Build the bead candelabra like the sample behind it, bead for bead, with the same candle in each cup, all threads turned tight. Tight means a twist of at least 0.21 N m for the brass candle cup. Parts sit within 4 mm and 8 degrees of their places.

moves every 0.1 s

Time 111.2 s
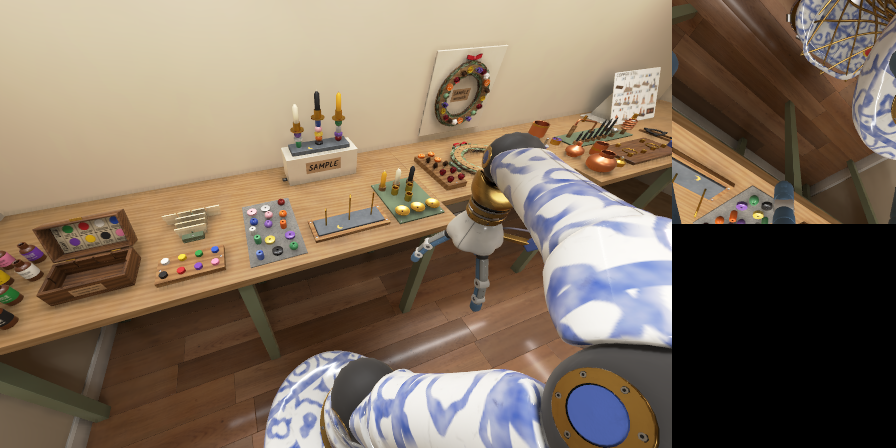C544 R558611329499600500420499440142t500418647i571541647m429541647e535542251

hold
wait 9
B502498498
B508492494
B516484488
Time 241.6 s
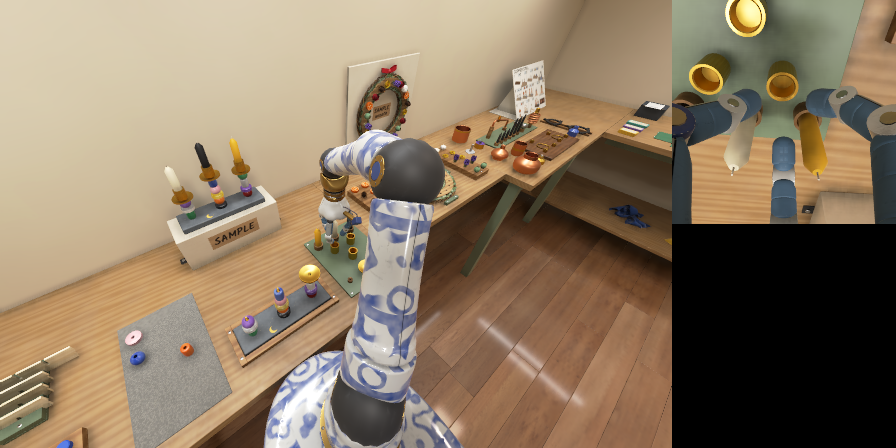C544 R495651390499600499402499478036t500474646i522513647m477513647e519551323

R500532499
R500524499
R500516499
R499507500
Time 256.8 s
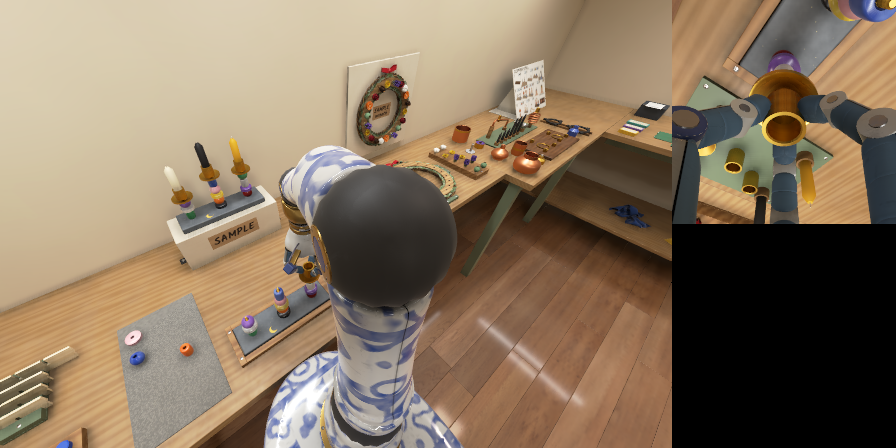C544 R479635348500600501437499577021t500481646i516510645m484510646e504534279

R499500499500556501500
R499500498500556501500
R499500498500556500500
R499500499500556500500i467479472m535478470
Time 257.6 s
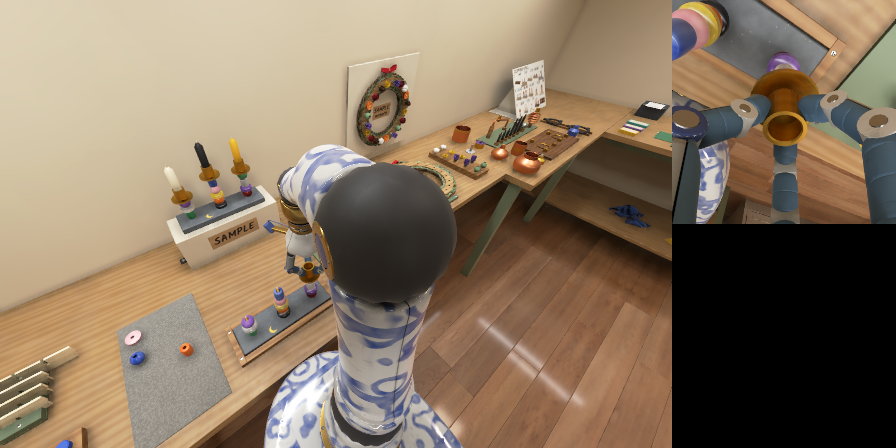C544 R479635348501600500583499555021t500482646i516510645m485510646e504534280

R499500499500556501500
R499500499500556501500
R499500499500556500500
R500500499500557500500m533477470
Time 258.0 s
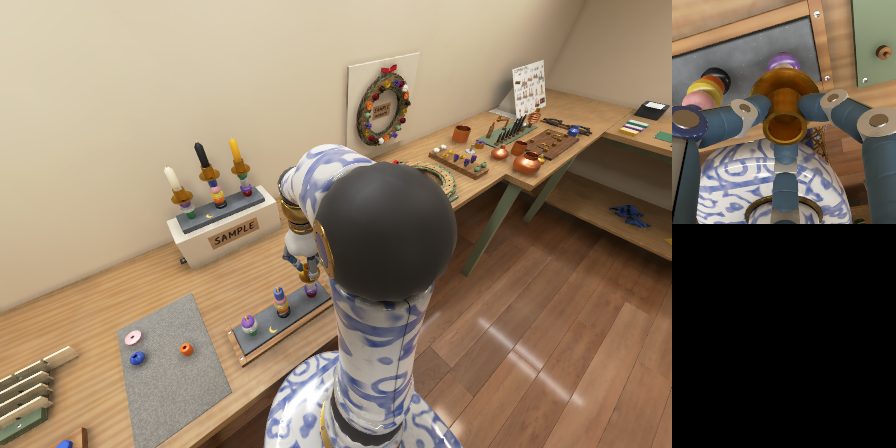C544 R479635347501600500597499475021t500482646i517510646m485510646e504534281

R500500500500554500500
R500500500500537500500
R500500499500521500500
R500500499500512500500t500527484i467482475m531478474
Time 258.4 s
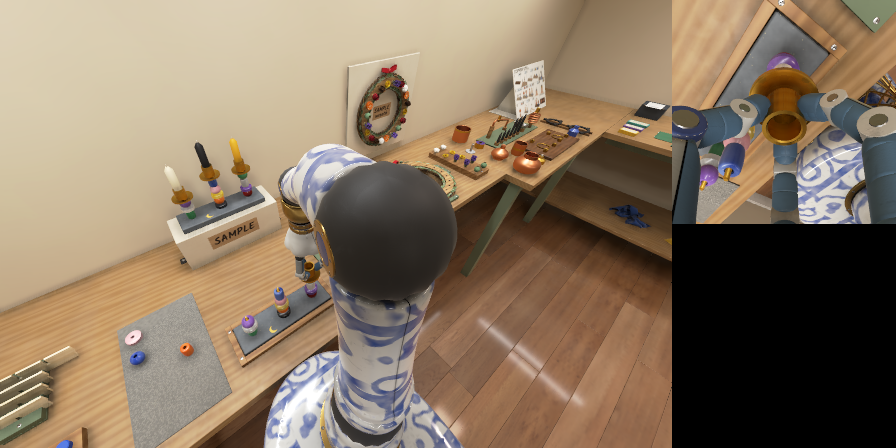C544 R479635348500600500569500428021t500481646i517509645m485510646e504534281

R500500499500511500500t500522488i472485481m525481481
R500500500500511500500t500525486i469483478m529479477
R500500500499510500500t500528483i467481474m532478473
R500500500499510500500t500528484i468482475m531479474
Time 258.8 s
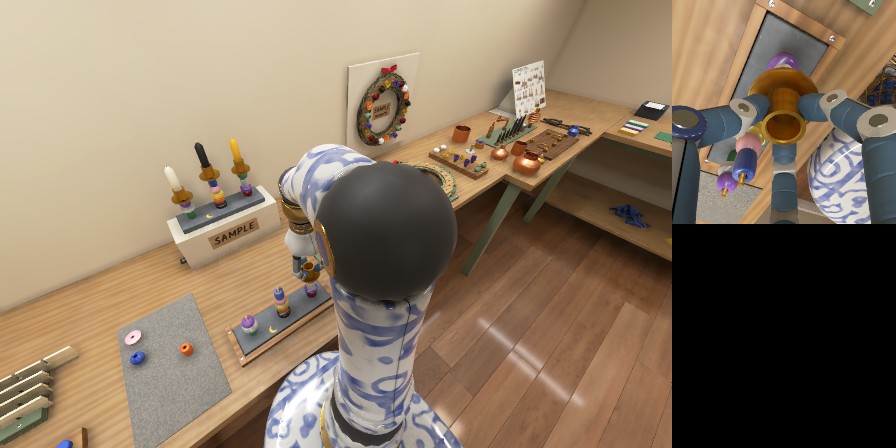C544 R479635348500600499555499416021t500481646i517509646m485509646e504534281

R500500499500511500500t500522489i474485483m525482482e495500498
R500499499501511500500i474486483m524482483e489500493
R500499500500512500500t500519490i477487485m522484485e480501491
R500500500500508500500t500509496i490494495m510493495
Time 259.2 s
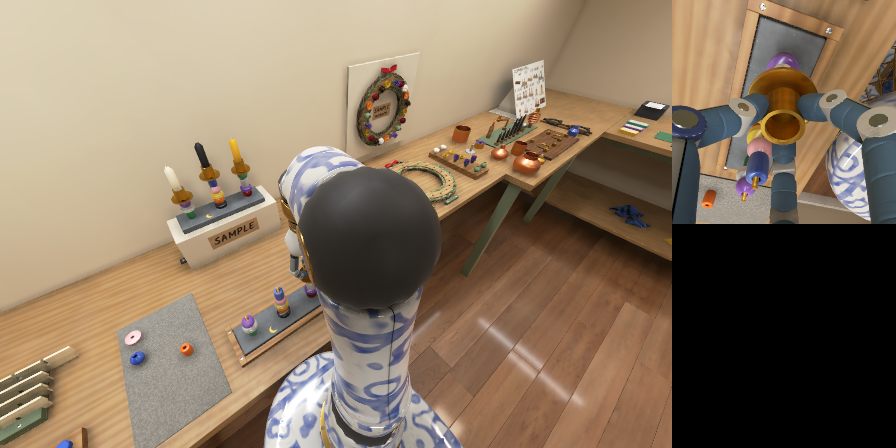C544 R479635347500600500540500408022t500480646i517509646m485509646e500535279

R500501500t500500499i500500501m500501500e492501498
Rt500499500i501501500e498500500
Rt500499500i501501500m499501500
Rt500499499i501501499m499501499
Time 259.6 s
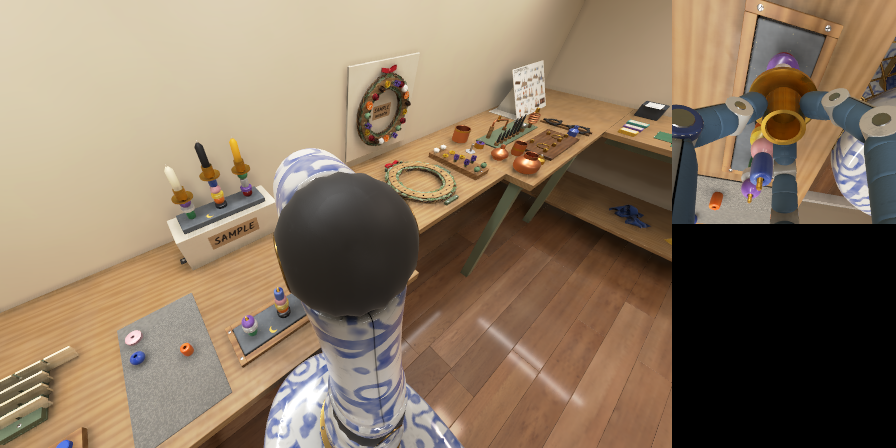C544 R479636348500600500538500408026t500478646i519510646m483510646e498535278

R500500500t500496500i503502500m496502500
Rt500493500i506504500m492504500
Rt500495500i505503500m494503500
Rt500498500i503502500m496502500
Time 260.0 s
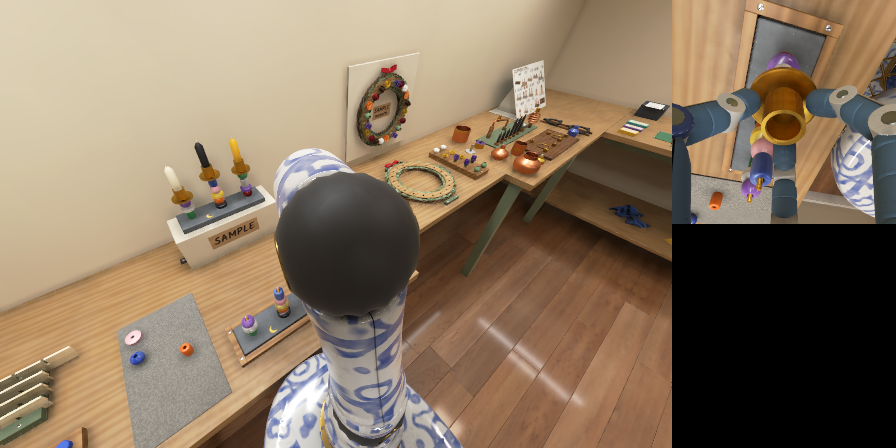C544 R479636347500600500538500408038t500472646i523513646m477514646e498535278

R500500500500499500500
R500500500500481500500
R500500500500459500500
R500500500500447500500
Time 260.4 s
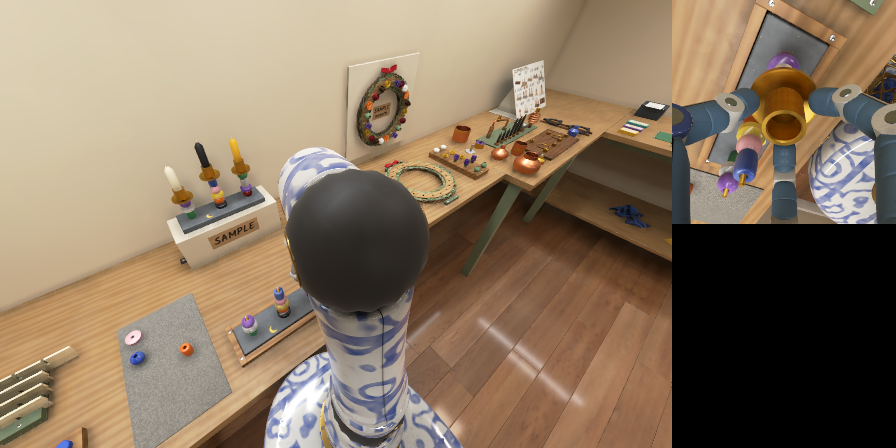C544 R479636347500600500556500417040t500472646i524514646m476514646e500535279

R500500500500444500500
R500499500500444499500
R500499500500444499500
R500500500500445500500
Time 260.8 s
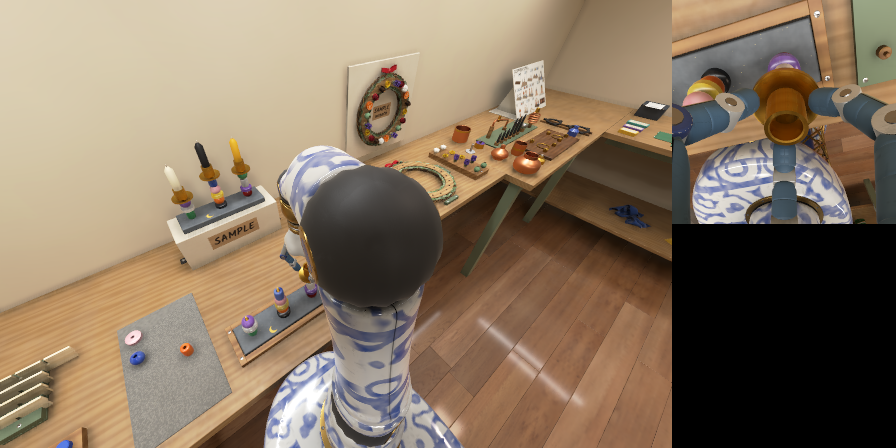C544 R479635347501600500599499485040t500472646i524514646m476514646e502534280

R501500500500444500500
R501500500500443500500
R500500500500444499500
R500500500500444499500
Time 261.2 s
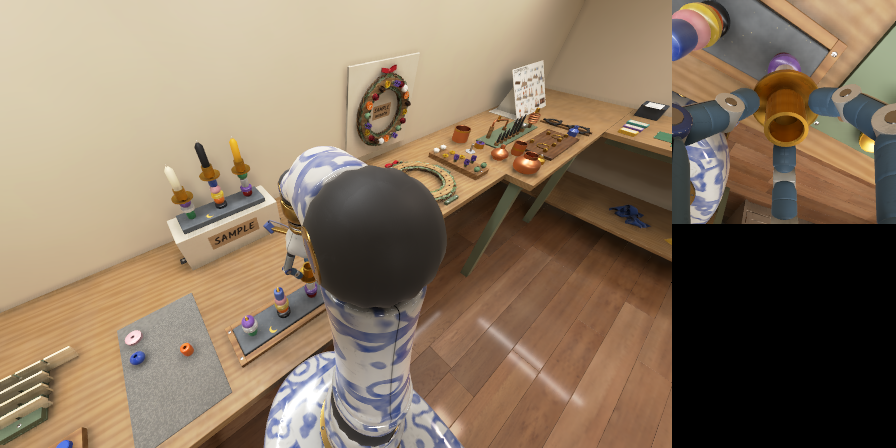C544 R479636348500600500577499564040t500472646i524514646m476514646e502534279

R500499500500444500500
R500499500500444500500
R500500500500444500500
R500500500500445499500
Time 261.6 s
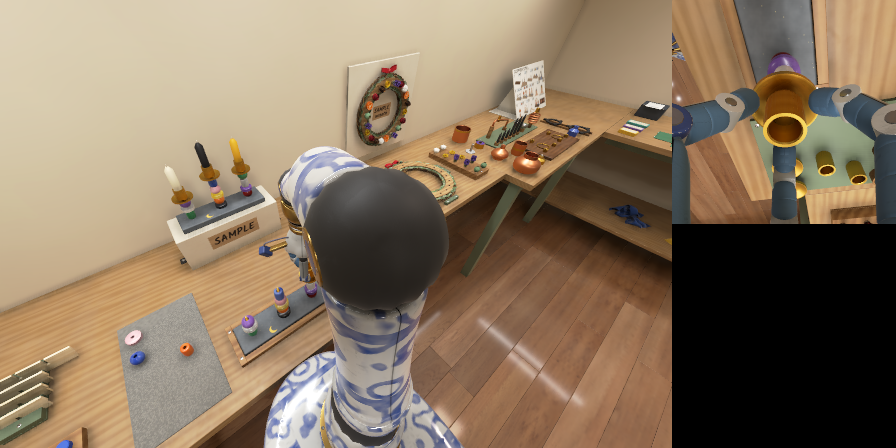C544 R479635348500600501504499600040t500472646i524514646m476514646e502534279

R500500500500444499500
R500500500500443500500
R500500500500445500500
R500500500500444499500
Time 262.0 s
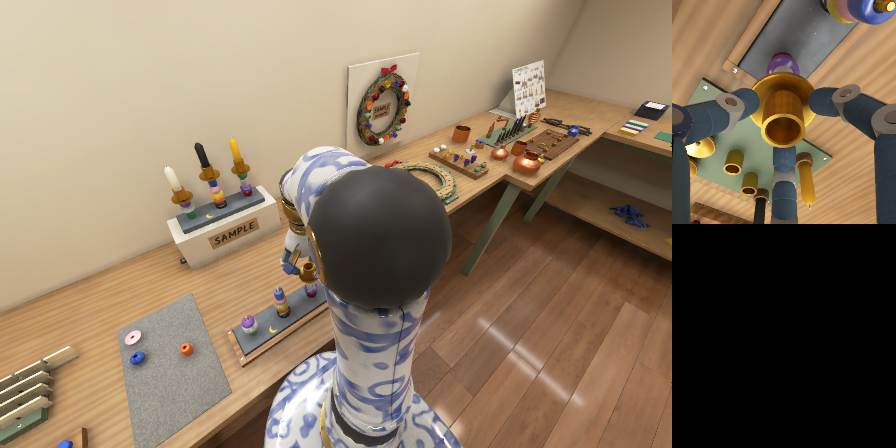C544 R479635348499600501429499570040t500472646i524514646m476514646e503534279

R500499500500444499500
R500499500500445500500
R500500500500444500500
R501500500500444499500
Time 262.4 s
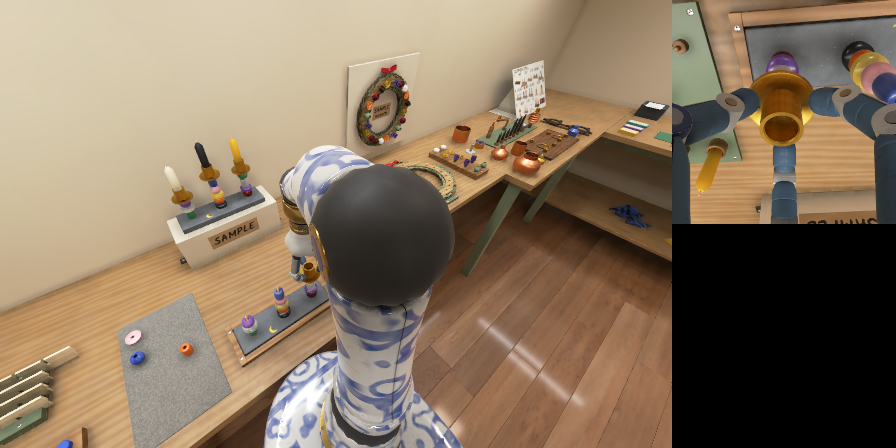C544 R479635348499600500401499484040t500472646i524514646m476514646e503534280

R500500500500443499500
R500499500500445500500
R500499500500444500500
R500500500500443500500
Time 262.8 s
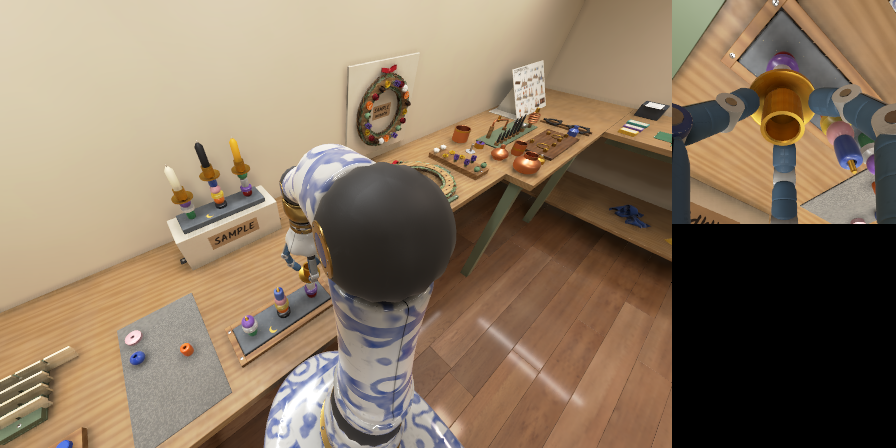C544 R479635348499600499445499416040t500472646i524514646m476514646e504534280

R499500500500445500500
R500500500500463500500
R500500499500485500500
hold
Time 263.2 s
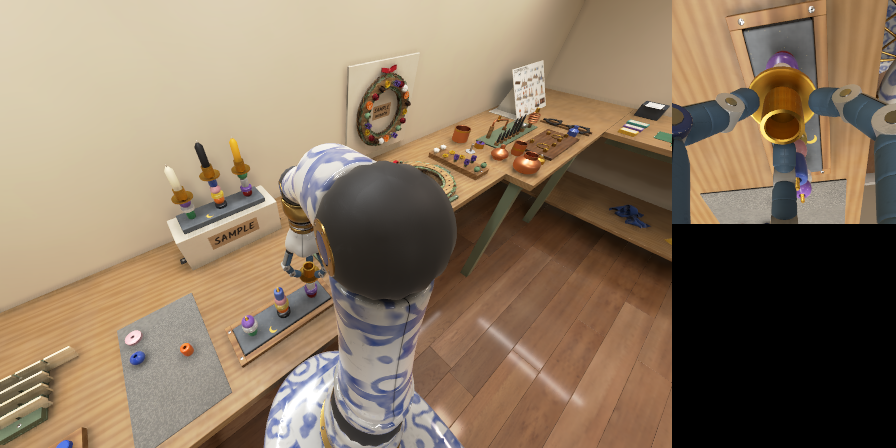C544 R479635347500600499497499400040t500472646i524514646m476514646e504534281

hold
R501499501
R501498501t500502500i499499500m501499500
Rt500504500i497498500m503498500
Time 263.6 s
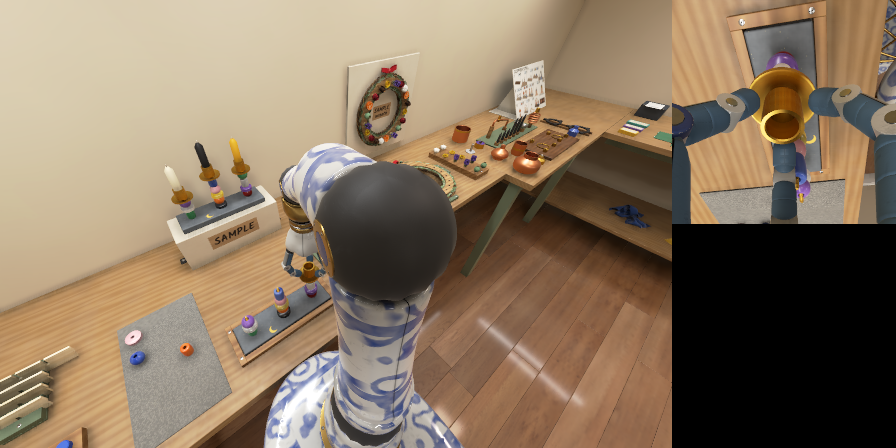C544 R479635348500600499498499400039t500473646i524514646m476514646e504534281

hold
Rt500504500i497498500m503498500
Rt500504500i497498500m503498500
Rt500504500i497498500m503498500
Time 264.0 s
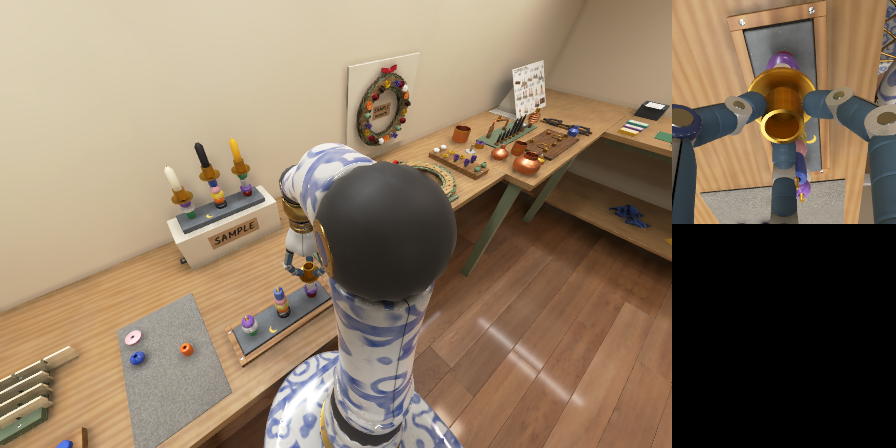C544 R479635348500600499497499400029t500478646i520511646m480512646e504534281

Rt500499500i497498500m503498500
Ri497498500m504498500
Ri496498500m504498500
Ri500501500m500499500
Rt500510496i488494494m512493494
Rt500521491i476487485m524486485
R500500501500504500500t500528485i468482475m533481474
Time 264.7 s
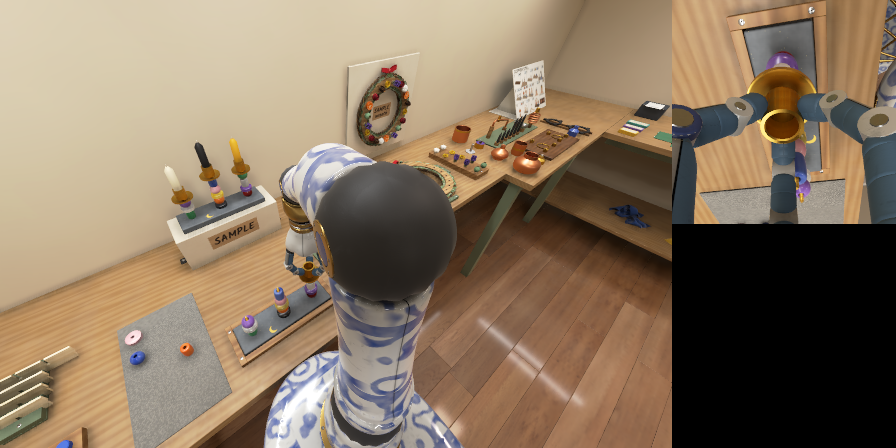C544 R479635347500600499497499400024t500479646i517509646m483509646e504534281

R500500500500523500500t500524487i471483479m530483478
R500500500500544500500t500519490i475485483m525485482
R500499500500554500500t500520489i473485482m526484481
R500499500500556500500t500523487i470484478m529482478
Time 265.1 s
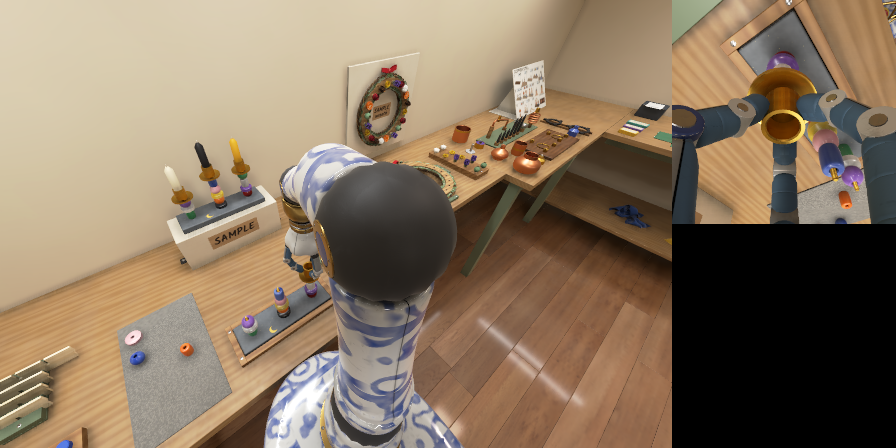C544 R479635348499600499447499415022t500480645i516509645m484510646e504534280

R501500500500557500500t500526484i467482474m532480473
R501500500500557500500t500527483i466481472m533480472
R500500499500557500500t500527484
R500499499500555500500
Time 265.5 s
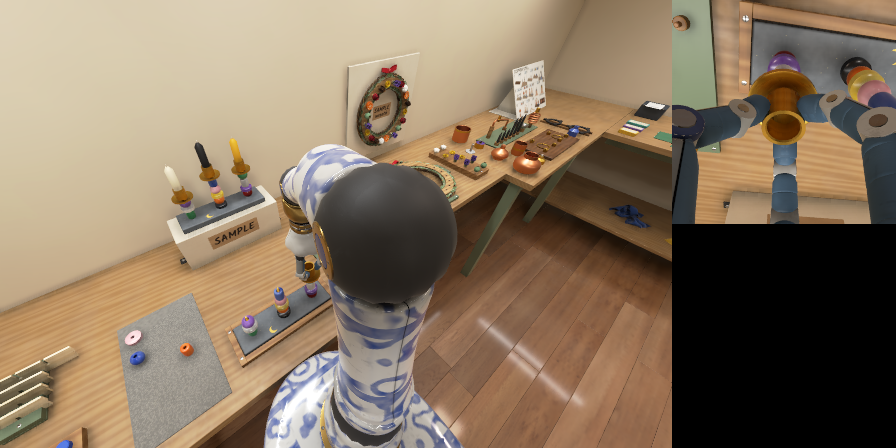C544 R479635348499600500401499484021t500481645i516509645m484510646e504534280

R500499499500556500500
R500500499500556501500
R500500499500556501500
R500500499500556500500
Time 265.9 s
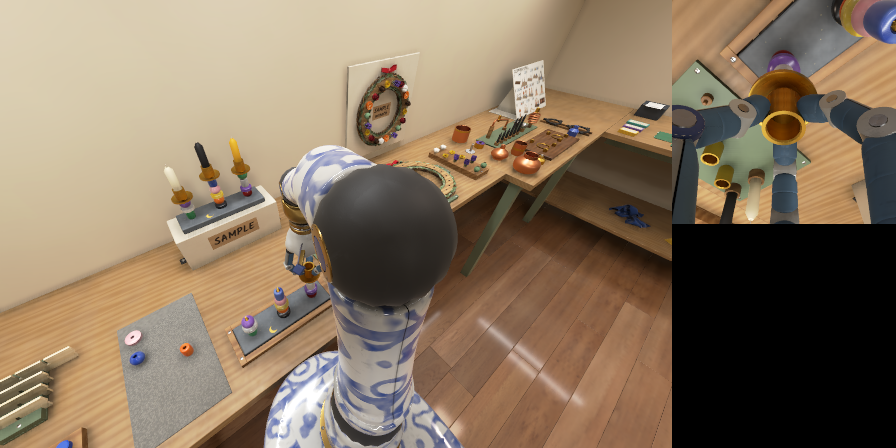C544 R479635348499600501422499563021t500481645i516509645m484510646e504534280

R500500499499556500500
R500500499500556501500
R500500499500555500500
R500500499500555500500
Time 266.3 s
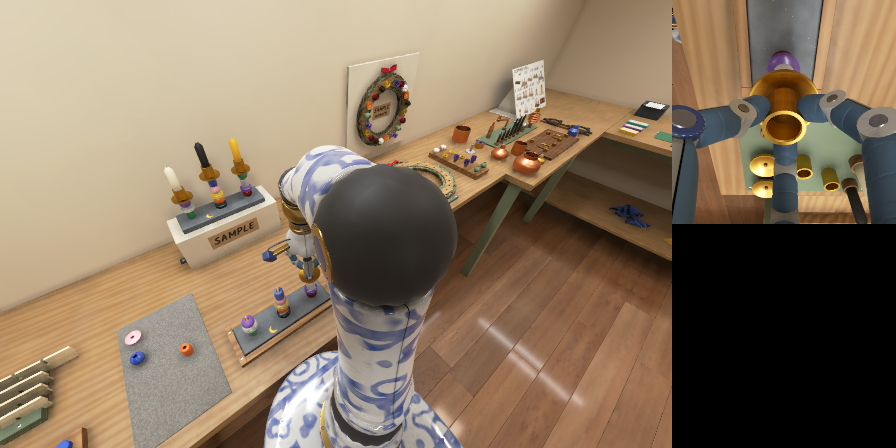C544 R479635348500600501494499600021t500481645i516509645m485510646e504534280

R500500499500556501500
R500500499500556501500i465482473m533479472
R499500499500557500500
R499500499500555500500
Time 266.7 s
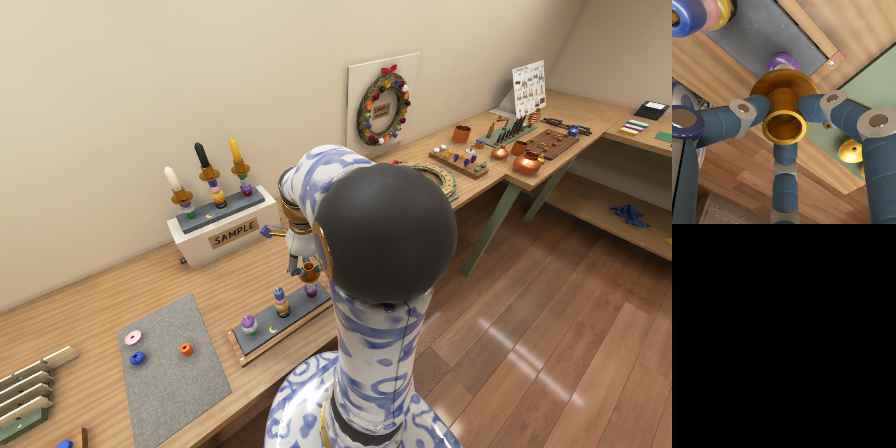C544 R479635348501600501571499571021t500481645i516510645m485510645e504534280

R500500500500556500500
R500500500500557501500
R500500500500556501500
R500500499500555500500
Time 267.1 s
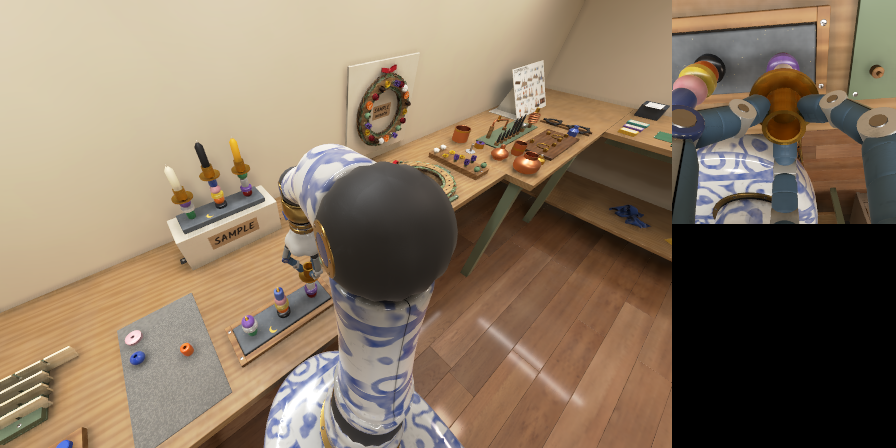C544 R479635348500600500600500495021t500481645i516510645m485510645e504534281

R500500500500555500500
R500500500500554500500
R500500500500539500500
R500501500500522500500
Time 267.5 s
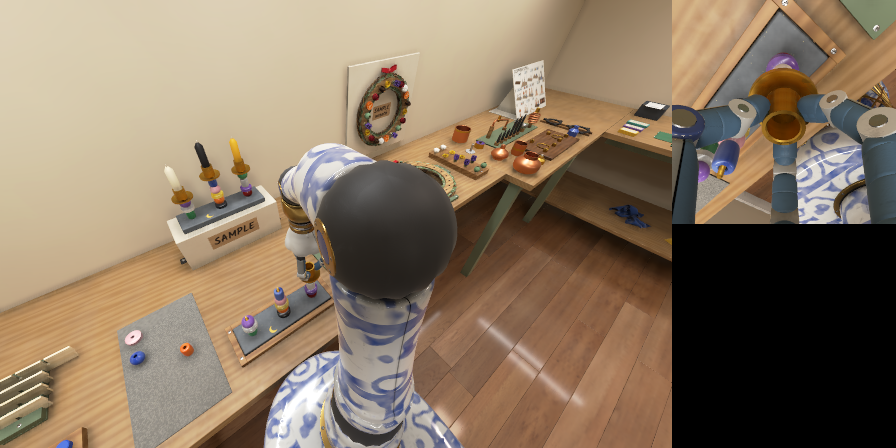C544 R479635348500600499574499433021t500481645i516510645m485510645e504534281

R500500500500514500500t500524486i467483475m531480475
R500500500500513500500t500519490i472486482m526483482
R500501500500512500500i473487482m525484482
R500500500500512500500t500518491i474487484m524484483
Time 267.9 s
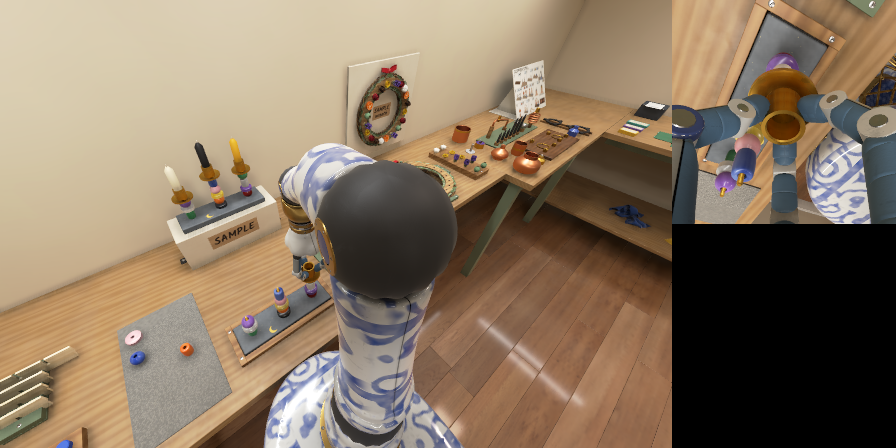C544 R479635348500600499557499418022t500481645i516510645m484510646e504534281

R500500500500513500500t500520490i472487482m526483481e495500497
R500499500501513501500t500519490i473487483m525484482e487500493
R500500500500512501500t500512495i483492491m516490491
R500501500500508500500t500502499i497498499m503498499
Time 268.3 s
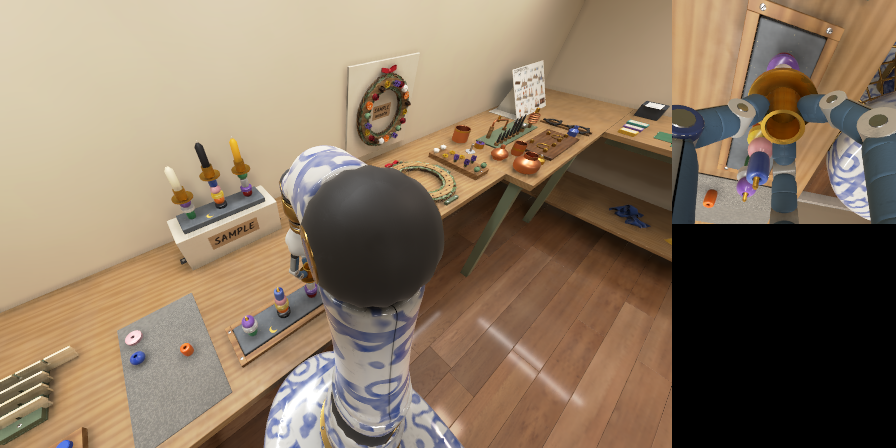C544 R479635348500600500542500409022t500480645i516510645m484509646e501534279

Rt500499500i501500500m499500500
Rt500499500i501501500m499500500
Rt500499500i501501500m499501500
R500500500t500498500i501501500m498501500
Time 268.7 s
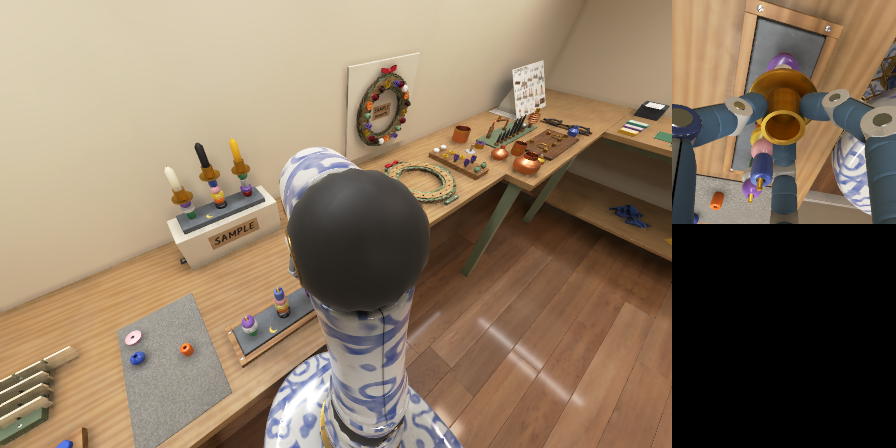C544 R479636348500600500538500407026t500478646i518511646m482511646e499535279

Rt500494500i505503500m494503500
Rt500494500i505503500
Rt500497500
Rt500499501
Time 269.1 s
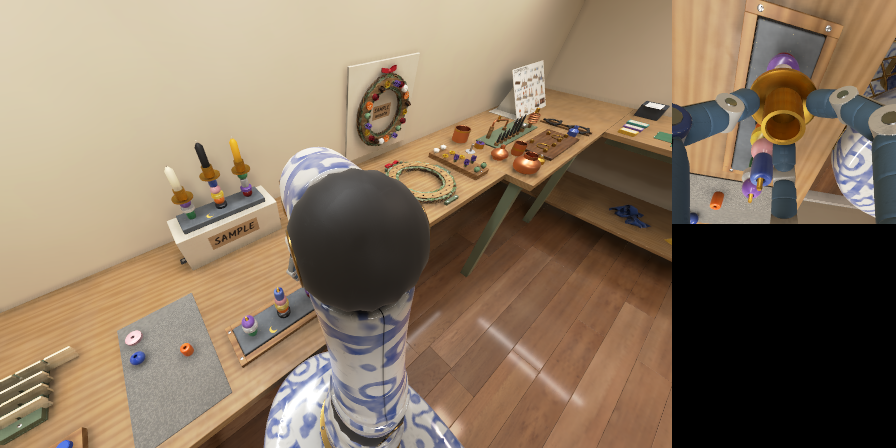C544 R479636348500600500538500407038t500472646i523513646m477513646e499535279

R500500500500491500500e500501501
R500500500500470500500
R500500500500452500500
R500500500500445499500
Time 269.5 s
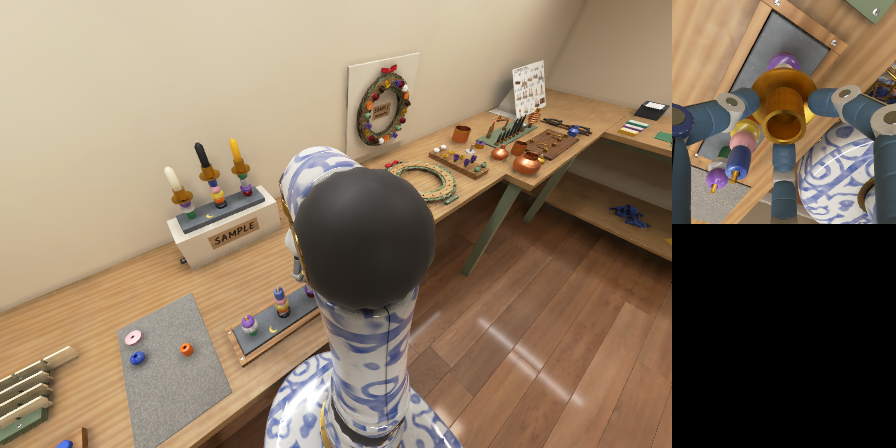C544 R479636348500600500571500429039t500472647i524514646m476514646e501535279

R500500500500443499500
R500500500500443500500
R500499500500445500500
R500499500500444500500
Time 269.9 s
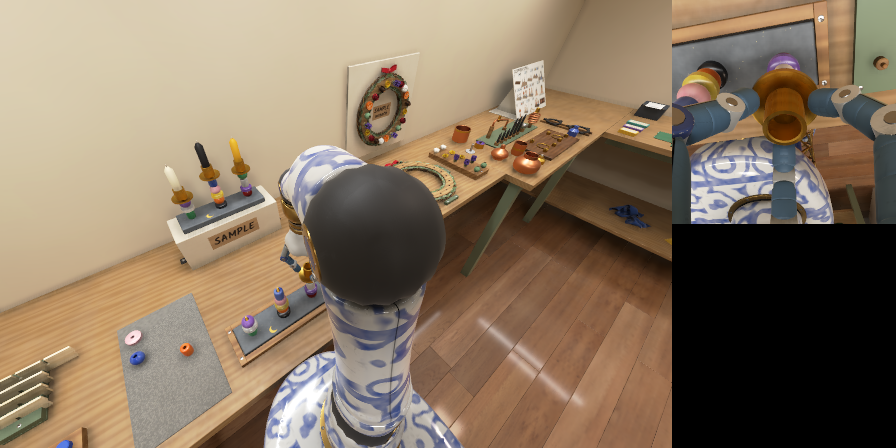C544 R479636348501600500600500506039t500472647i524514646m476514646e502534280

R500500500500444500500
R500500500500444499500
R500500500500444499500
R500500500500444500500
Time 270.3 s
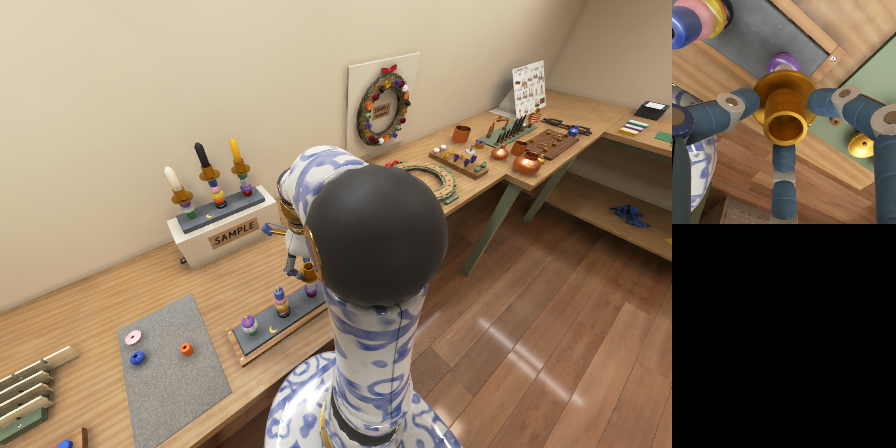C544 R479635348501600500562499578039t500472647i524514646m476514646e503534280

R501500500500445500500
R500499500500444500500
R500499500500444500500
R500500500500444500500
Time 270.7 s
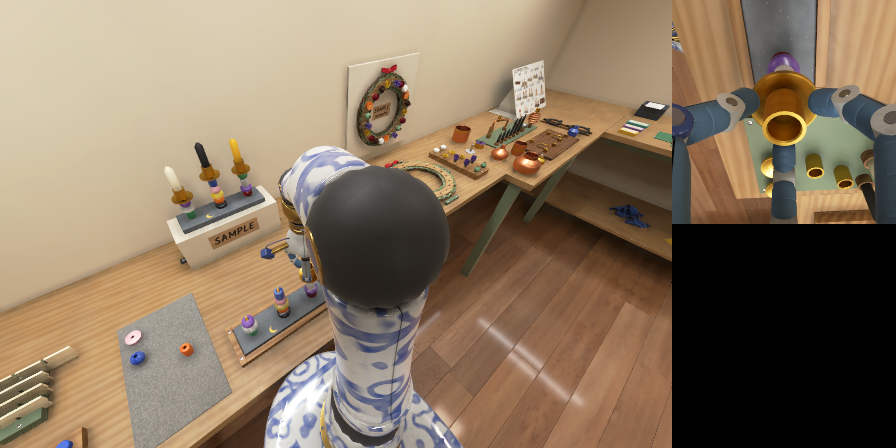C544 R479635348500600501484499599039t500472647i524514646m476514646e502534279

R500500500500444499500
R500500500500444499500
R500500500500444500500
R500500500500445500500
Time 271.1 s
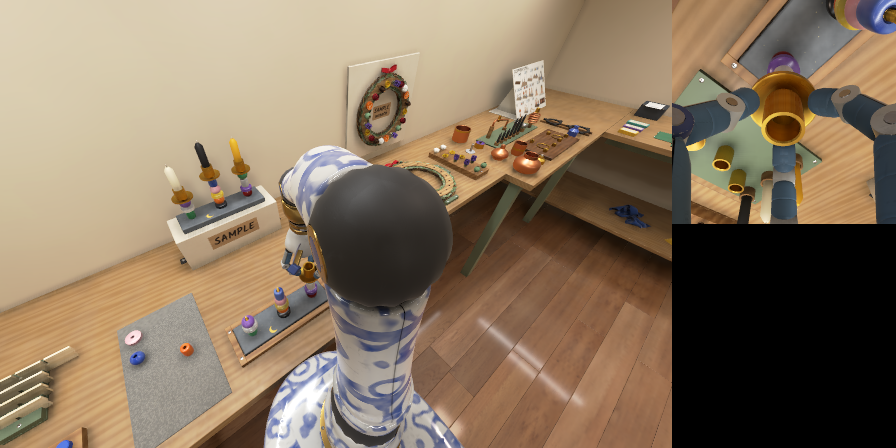C544 R479635348499600501416499554039t500472647i524514646m476514646e503534280

R500499500500444500500
R500499500500444499500
R500500500500443499500
R500500500500443500500
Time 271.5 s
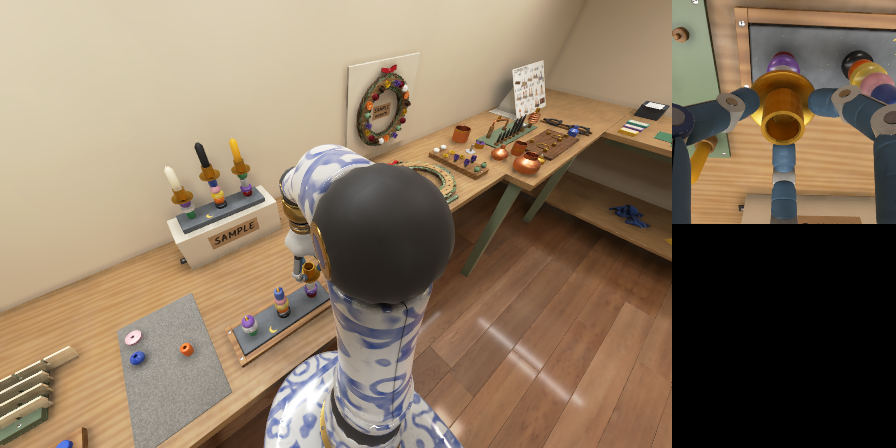C544 R479635348500600500404500473039t500472647i524514646m476514646e504534280

R500500500500445500500
R500499500500445500500
R500499500500444500500
R501500500501444500500
